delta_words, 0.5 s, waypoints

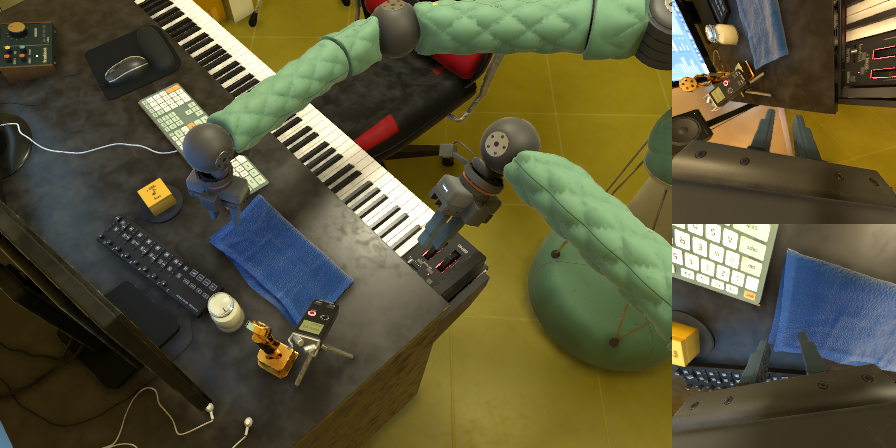R -294 927 560, -9 99 -8, 94 6 -32, 40. L 114 814 428, -53 77 -36, 78 61 14, 26. Camera 993, -6 87 50, 100 7 0

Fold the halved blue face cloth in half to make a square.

R down 2 away 17 tipnear 1 cw 30 tipright 12 L right 0 tipaway 0
